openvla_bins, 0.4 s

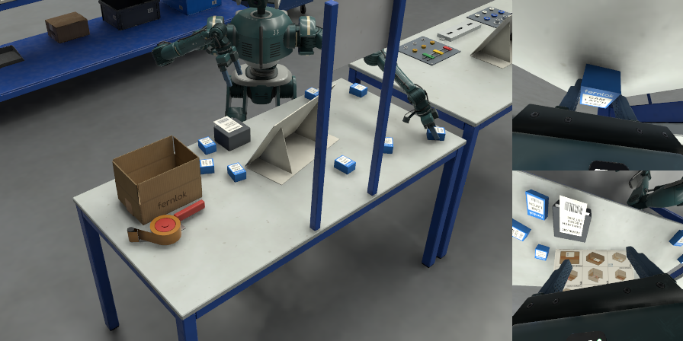R -92 -393 2510, 30 83 48, 37 -56 74, 100. L 791 -166 2608, 53 72 46, 13 -60 79, 52. Base. Camera 1468, -1 -80 -60

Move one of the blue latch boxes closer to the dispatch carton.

128 128 128 128 128 128 231 115 103 112 128 127 128 92 128 128 128
